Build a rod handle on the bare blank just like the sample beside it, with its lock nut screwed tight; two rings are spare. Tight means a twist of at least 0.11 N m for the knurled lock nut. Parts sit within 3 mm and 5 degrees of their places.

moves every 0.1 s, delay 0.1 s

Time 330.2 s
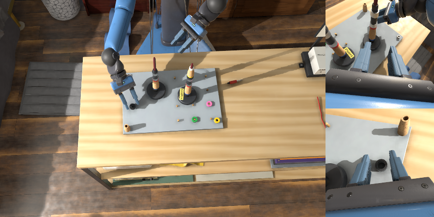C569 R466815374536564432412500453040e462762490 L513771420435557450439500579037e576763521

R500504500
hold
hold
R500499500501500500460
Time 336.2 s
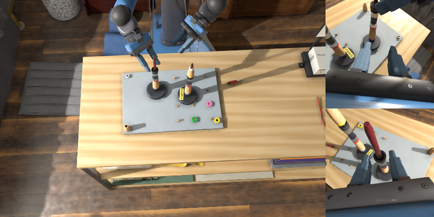C569 R489770398550564442424500434038e466763506 L513771420435557450439500579037e576763521

R493496509
hold
R500500500
hold
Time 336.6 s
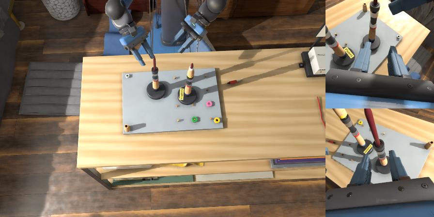C569 R485768403550564442424500435038e466763509 L513771421435557450439500579037e576763521

hold
R500499501 L500499501
R500494501e500495500 L500495501e500495501
R500488500e500488500 L500488500e500488501
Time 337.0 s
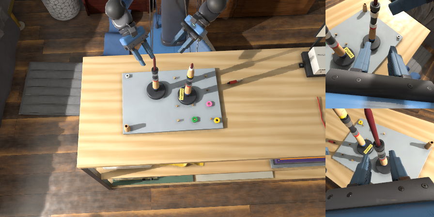C569 R485768403550564442424500434038e466763509 L513771421435557450439500579037e576763521

R500484500e500483500 L500484500e500483500
R500486500e500486500 L500486500e500486501
Re500493500 L500493500e500493501
hold
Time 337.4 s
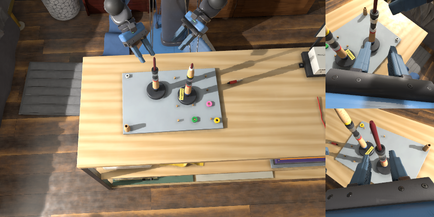C569 R485762403550564442424500434038e466757509 L513765420435557450439500579037e576757521

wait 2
R500499500
hold
R500502500500498499500 L498500499501500498500
R501506500499495497500 L495502497503501496500
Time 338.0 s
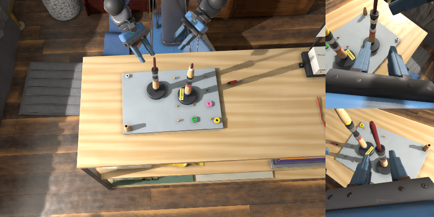C569 R485762403550564442424500434038e466757509 L513765420435557450439500579037e576757521

R501513500498491495500 L491503493507502493500
R500520499496488492500 L489503490510503490500
R499524497494488490500 L489502489511502487500
R498526497492489488500 L491502489512500486500
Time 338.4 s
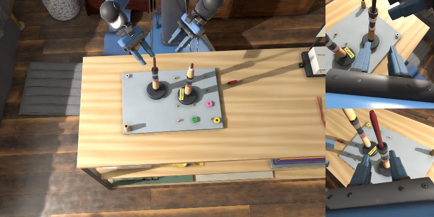C569 R486768403562558447434503425038e466757508 L510766418440568458441499581037e572757511

R498526498489492487500 L492500488512499486500
R498525499488496487500 L493499488511498486500
R498522499488500487500 L492499486511497485500
R498518499488503488500 L491499484511496485500
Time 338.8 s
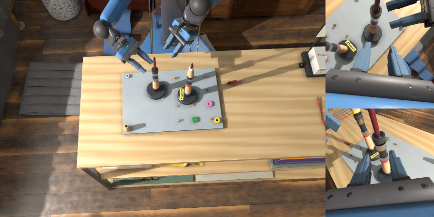C569 R485779402578537449444503417038e466757508 L506767412457585471440497580037e563754493

R498513499491504491500 L489498483510496486500
R498507499495504495500 L488497483509496487500
R499503500498502498500 L490496487506497490500
L493496492504498493500
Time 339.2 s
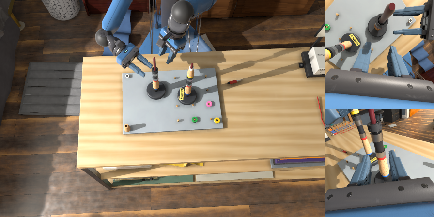C569 R484785401579518441440500420038e466757509 L501766405478596483435498576037e551746476

hold
L500499500500500499500
hold
hold
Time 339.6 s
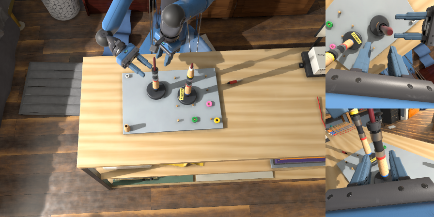C569 R484786401579518441440500420038e466757509 L499765403484598486433500574037e547743472

R505500496 L495500496502500498500
R511500492 L491500492504500495500
R515500489 L488500489506500493500
R515500488 L487500488507500493500
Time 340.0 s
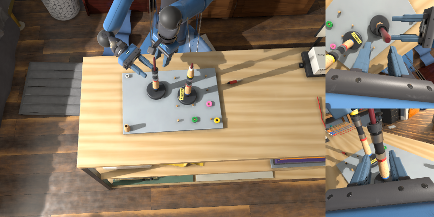C569 R487785400579518441440500420038e466757508 L498765401488599489433500575037e544740469

R514500489 L488499490506500494500
R512500491500500499500 L490499492504500494500
R509499495 L494499495503500496500
R505499498499500500461 L497499497502500498500
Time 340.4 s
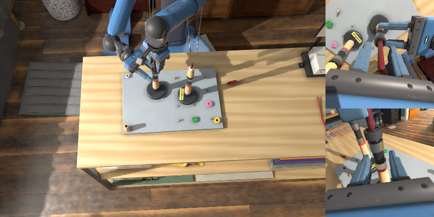C569 R493786395579518441440500420038e465757505 L492766397498600498433500575037e537731461

L499499499
L499499500
hold
hold
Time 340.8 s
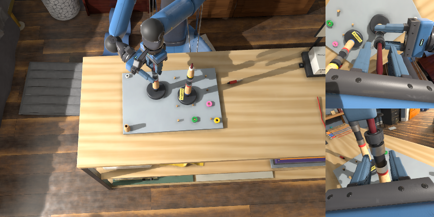C569 R494786394579517441440500420033e465757505 L491765396500600500433500575037e535728459

R500500500
R500499500
R500495500
R500491500
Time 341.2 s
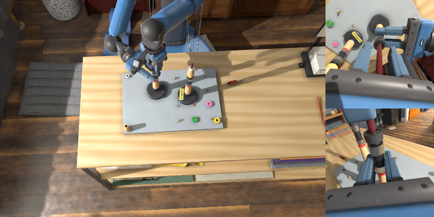C569 R494785394579517441440500420023e465757505 L491765396500600500433500575037e535728459

R500486500
R500483500
R501486500
R501491500 L500500500500500500463
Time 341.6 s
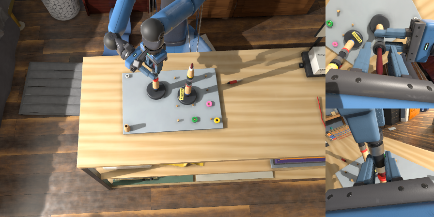C569 R494779394579517441440500420023e465757506 L491765396500600500433500575037e535728459

R500496500
hold
R500499500
hold
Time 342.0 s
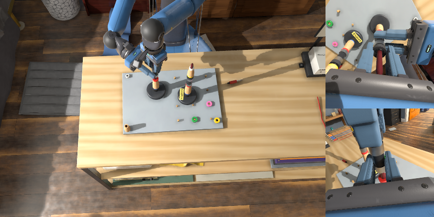C569 R494778394579517441440500420023e465757506 L491766396500600500433500575026e535728459

hold
L500500501500504500500
L500500500500525500500
L500500500500547500500
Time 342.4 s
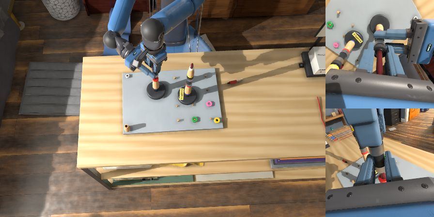C569 R494778394579517441440500420023e465757506 L491765396500600500439500579026e535728459

L500500500500556500500
L500500500500558500500
L501500500500559500500
L501500500500559500500
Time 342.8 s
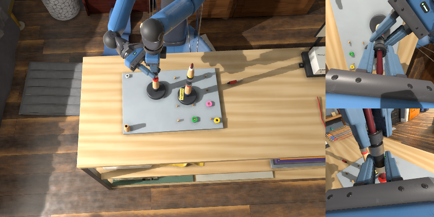C569 R494778394579517441440500420023e465757506 L491765396500600500519500598026e535728459

L500500500500559500500
L500500500500559500500
L500500500500559501500
L500500500500559501500
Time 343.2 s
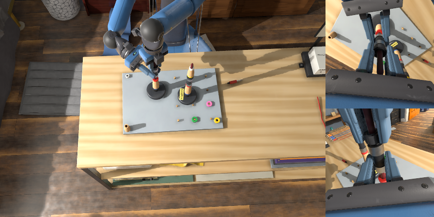C569 R494778394579517441440500420023e465757506 L491766396501600500588499547026e535728459

L500500500500559501500
L500500500500558501500
L499501500500559501500
L499501500500559500500
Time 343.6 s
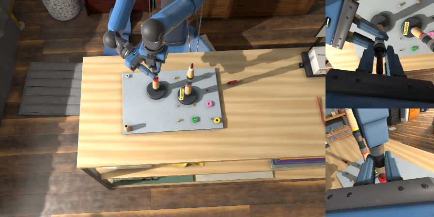C569 R494778394579517441440500420023e465757506 L492766396500600500592500461026e535728459

L499500500500559500500
L499500500500559501500
L499500500500559501500
L499501500500559501500
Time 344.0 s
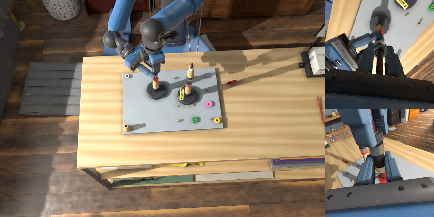C569 R494778394579517441440500420023e465757506 L492766396500600500527500404026e535728459

L499501500500559500500
L499501500500559500500
L499501501500559500500
L499501501500559500500
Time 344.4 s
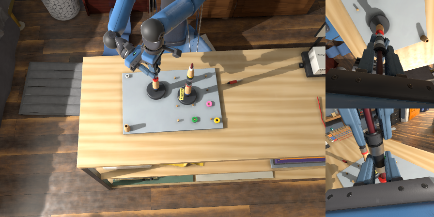C569 R494778394579517441440500420023e465757506 L492766396500600500442500419026e535728459

L499501501500559500500
L500501501500555500500
L500501501500534500500
L500501501501512500500
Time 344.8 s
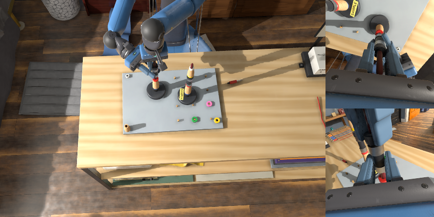C569 R494778394579517441440500420023e465757506 L491766396500600499401500487026e536729459

hold
L500501501500500500500
hold
hold
